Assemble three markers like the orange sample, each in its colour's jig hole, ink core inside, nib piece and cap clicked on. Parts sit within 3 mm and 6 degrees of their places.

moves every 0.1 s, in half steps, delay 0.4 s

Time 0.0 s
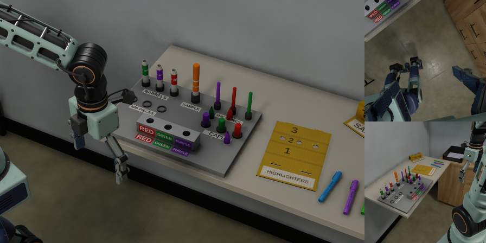C542 R459753486499600500570501428138e379651498

hold
B501498500
B503495500
B506489500
B509483500
B512478500
B514474500
B516471500
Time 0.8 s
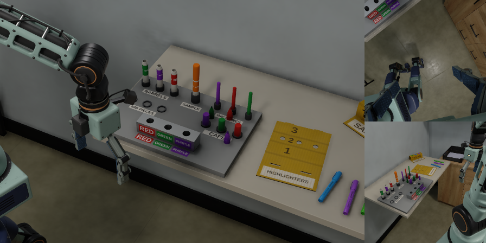C542 R462753485499600500570500428138e381651497

B517468500
B519465500
B519464500
B520464500
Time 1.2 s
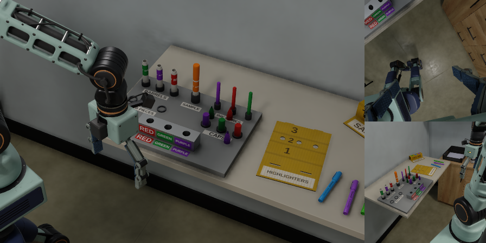C542 R474753481499600500570500428138e393651494

B519464501
B519465501
B517468500
B516471500
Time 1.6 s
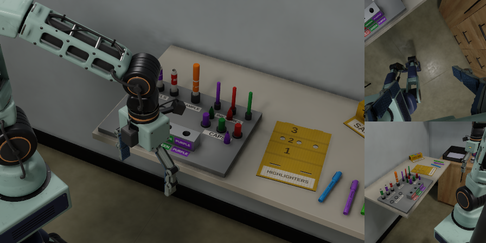C542 R490753476499600500570501428138e410651488

B514475500
B512478500
B509483500
B506489500
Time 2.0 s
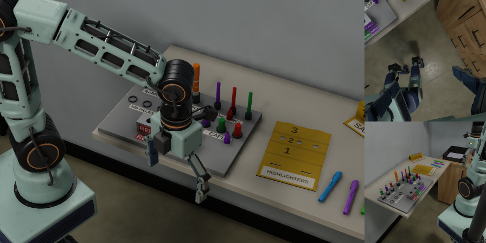C542 R506753471499600500570501428138e425651483

B503495500
hold
hold
hold
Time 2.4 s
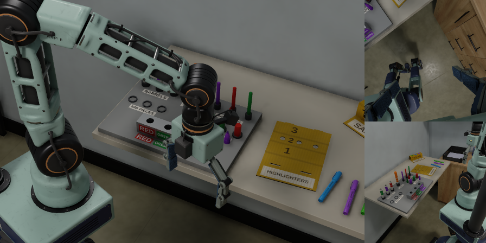C542 R514753468499600500570501428138e434651481

hold
Re500500490
hold
Re498502484
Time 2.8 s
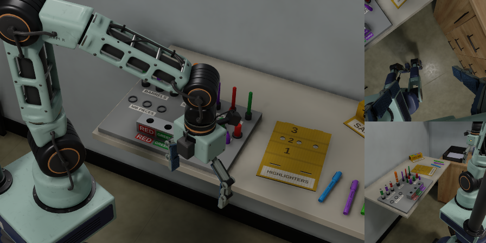C542 R514753468499600500570501428138e434651481

Re497504480
R499498506500500500460
R498496519500500500460
R498496544500498500460
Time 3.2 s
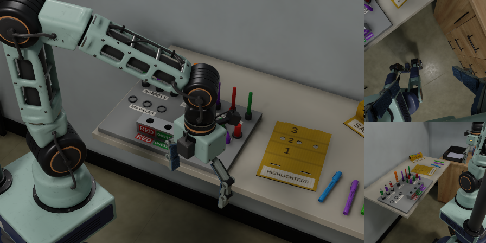C542 R514753468499600500570501428138e434651479

R496498571500496500460
R493502594500496500460
R492506607500496500460
R493510611502494500460
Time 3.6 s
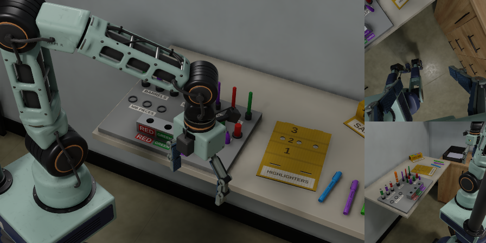C542 R514753473499600500570501429112e432651476

R493512609502494500462
R491512611502494501500
R491512613502494501500
R493514611502492500500
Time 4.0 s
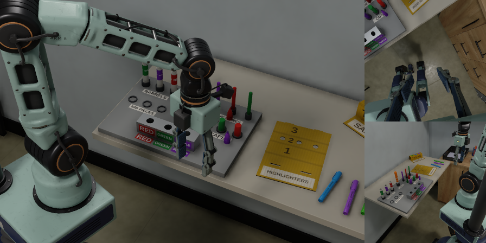C542 R512754495500600499573500431054e433651477

R493514611502492500500
R493514611502492500500
R493516611502492500500
R493516611504492499500
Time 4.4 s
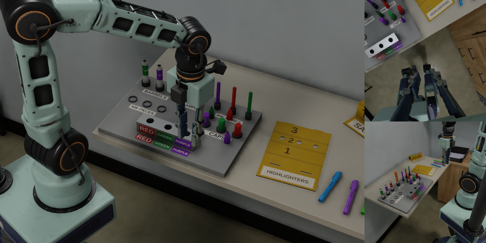C542 R510757519499600499576500435031e438651484

R493516609504492499500
R493518609502492500500
R493518611502492500500
R493520611502492500500
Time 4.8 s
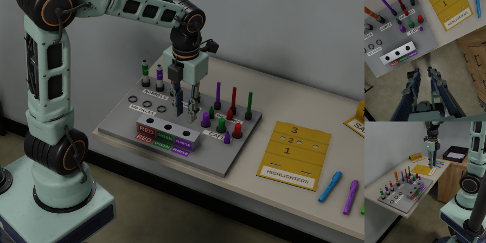C542 R508760542500600499580500439030e445651495

R493520609502492500500e519524574
R493522609502492500500e516528576
R493522609502492500500
R494524606502494500500
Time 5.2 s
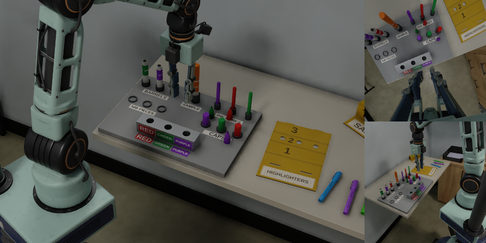C542 R505764566500600499583500444030e451654510

R494526606502494500500
R494528608502494500500
R492532607502494500500
R493536600504494499500
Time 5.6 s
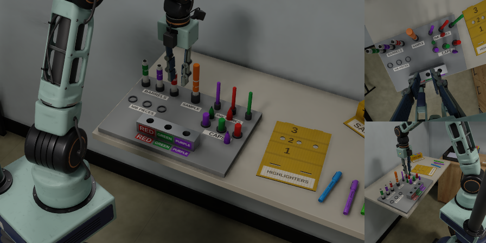C542 R503769589499600499586500449031e455662527

R494540590
R498540568502498500500
R499534539
R502522516501498498500
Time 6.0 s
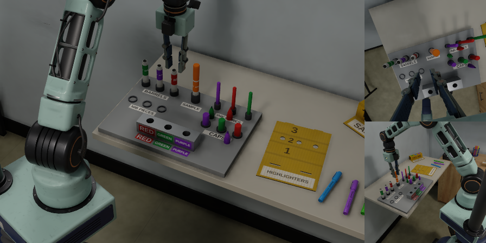C542 R501776612499600499588500453030e458673543

R501508504
hold
hold
hold
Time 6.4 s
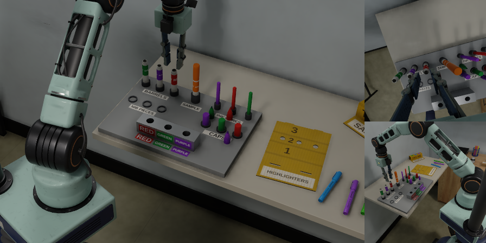C542 R500783622500600499589500454030e460681551

hold
R502500500
hold
hold
hold
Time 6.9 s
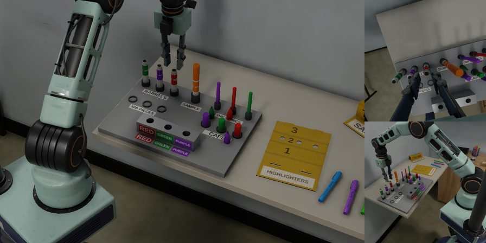C542 R500784622500600500589500454030e460681551

R501506496
R503516493
R503526495
R500534500
R500536500
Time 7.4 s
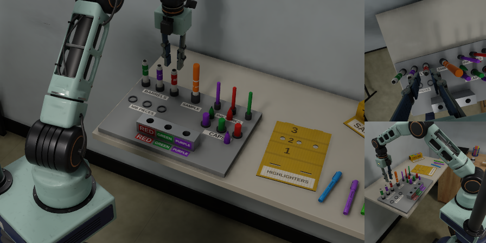C542 R501784622500600500589500454031e460681551

R500532500
R500520500
R500512500
hold
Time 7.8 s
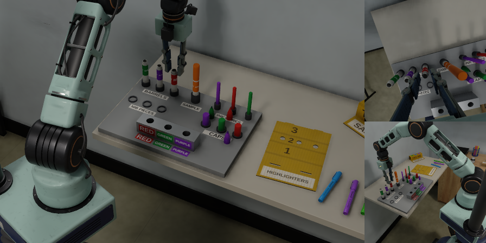C542 R501791621500600500589500454030e461683552

hold
R500500500500500500481
hold
hold
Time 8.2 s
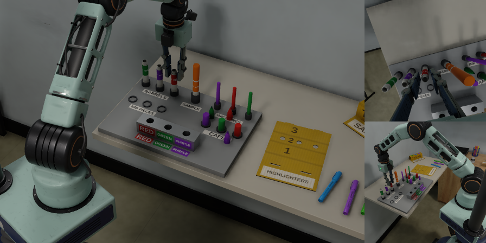C542 R501794621500600500589500454030e461684553

hold
hold
hold
R500496500
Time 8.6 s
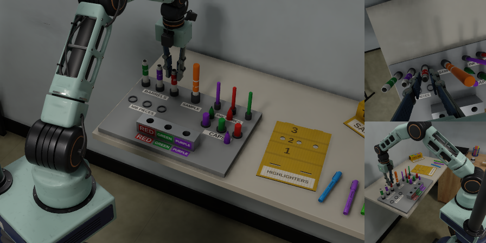C542 R501794621500600500589500454018e461684553

R500486500500500500490
R500472498
R496450493
R492432481
R481432455
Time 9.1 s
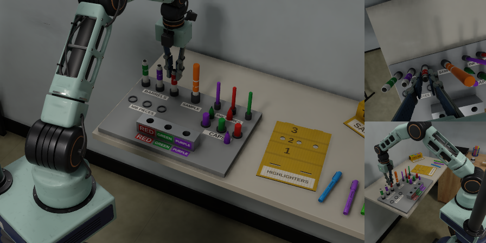C542 R501793621500600500589500454018e461683553

R470446431
R462468415
R460488407
R459504403499500502500
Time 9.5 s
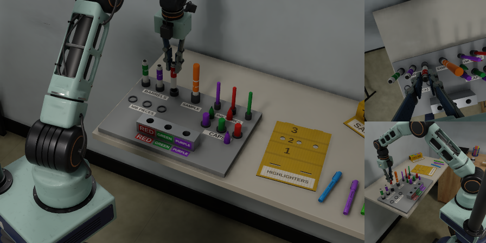C542 R500782618501600500589500454018e458675546

R459512405
R463518412
R468522423
R477522444
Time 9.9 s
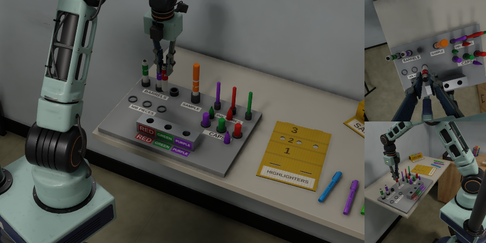C542 R492776599501600501589500454018e452663530

R486516468
R492508485
R497502497
R500500500
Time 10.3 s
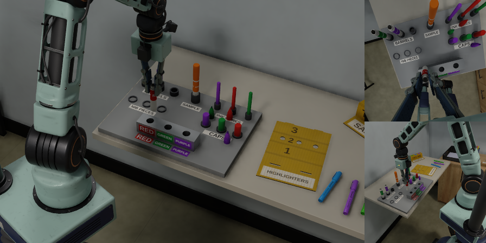C542 R484780581500600501589500454018e448657519

hold
hold
R502504500
R502508500
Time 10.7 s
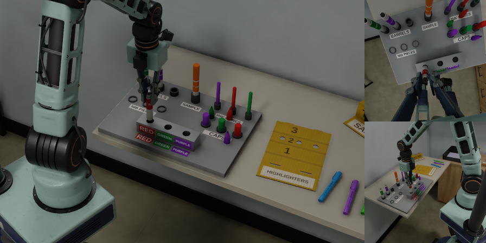C542 R483782578500600500589500454018e448657519

R500514500
R500520500
R500526500
R500530502
R500530502
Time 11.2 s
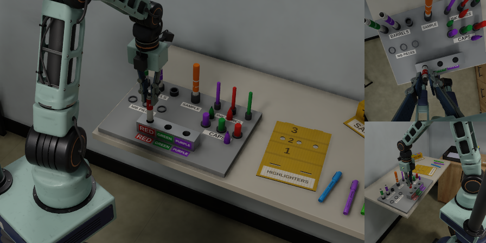C542 R484783578500600500589500454018e449657520

R500528500
R498520500
R498514500
hold
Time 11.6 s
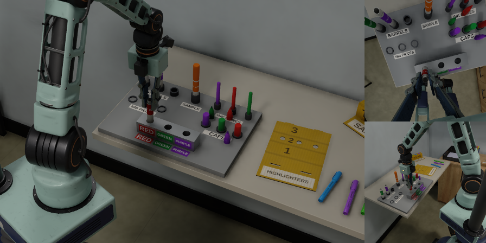C542 R484789578500600500589500454018e450659524

hold
R500500500500500500513
hold
hold
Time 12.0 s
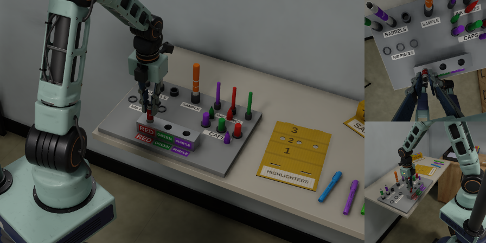C542 R483793578500600500589500454018e451660525

hold
R500498500
R500486500
R500470500
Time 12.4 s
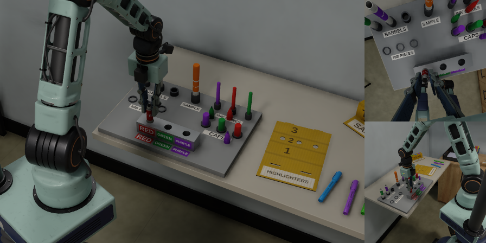C542 R483793578500600500589500454030e451660525

R500448500
R499432506
R499436529
R497450556e490504517
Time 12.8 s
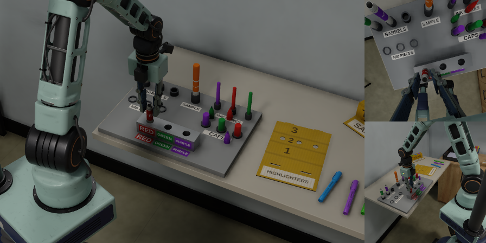C542 R483791578500600500589500454031e450659523

R493472586
R491490603
R491504609
R490512607
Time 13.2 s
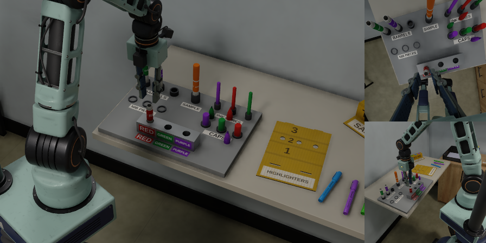C542 R483777582500600501589500454031e447657520

R490518607
R492524605
R493526600
R492526588
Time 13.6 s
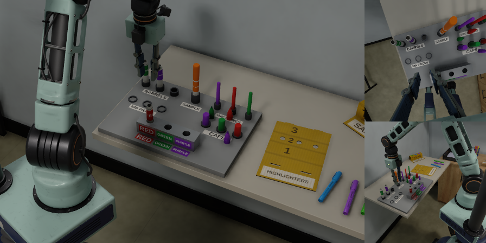C542 R481776604500600499589500454031e449665536

R496522561
R498516537
R500508516
hold
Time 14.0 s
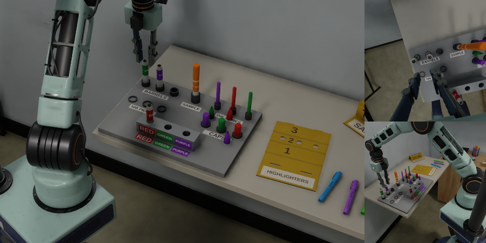C542 R479781626500600499589500454031e450679552

hold
hold
R502506500
R502516500
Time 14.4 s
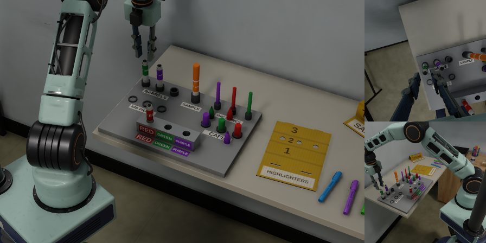C542 R478784633500600500589500454031e451683555

R500528500
R500534500
R500534500
R500530500
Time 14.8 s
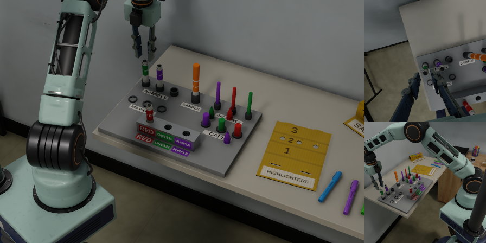C542 R478784633500600500589500454031e451683556

R500520500
R500512500
hold
hold
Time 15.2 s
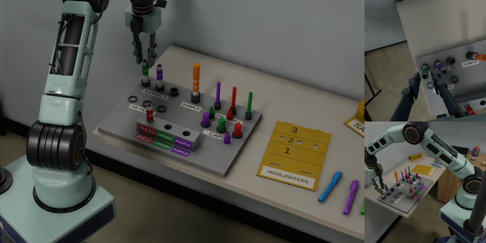C542 R478791633500600500589500454031e451685557

R500500500500500500481
hold
hold
hold
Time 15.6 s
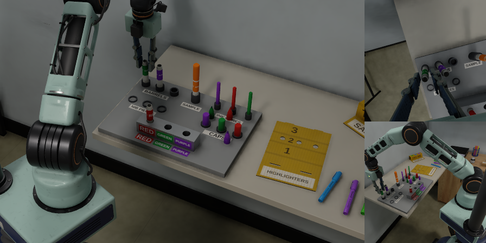C542 R478794633500600500589500454031e451686558

hold
hold
R500496500
R500484500500500500490
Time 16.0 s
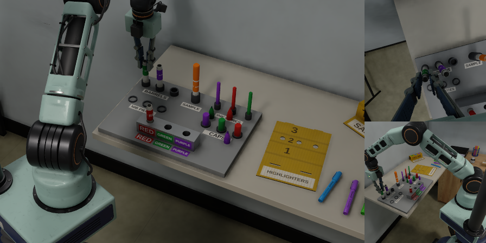C542 R478794633500600500589500454018e451686558

R500470498
R502452491
R507440478
R516442445
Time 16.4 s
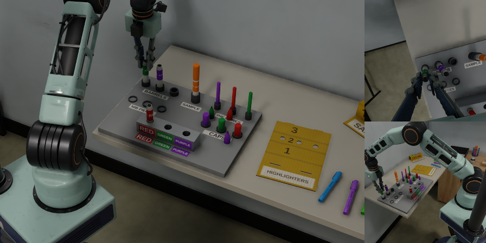C542 R478792633500600500589500454018e451685557

R525458414
R529474397
R530486392
R530496392
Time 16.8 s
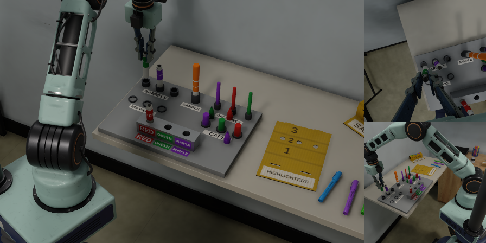C542 R480781627500600500589500454018e451678551

R532500390
R532504390
R530508392
R529512397
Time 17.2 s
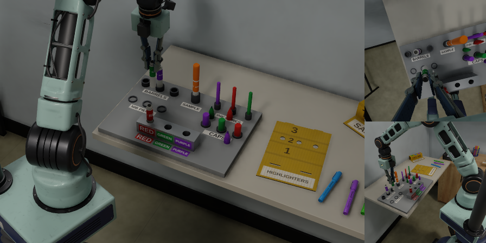C542 R487777605500600501589500454018e452665535

R526514408
R519514434
R511512460
R504508483
